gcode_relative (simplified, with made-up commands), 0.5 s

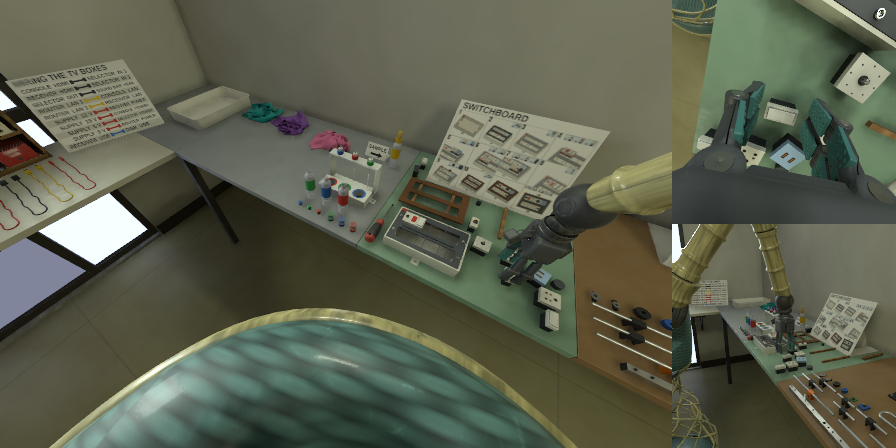R 546 -332 65, -1 0 -100, 99 -10 -1, 56. Base. Camera 123 23 602, 60 20 -77, 31 -95 0

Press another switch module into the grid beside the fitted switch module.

G91 G1 X0.2 Y-0.3 Z-3.5
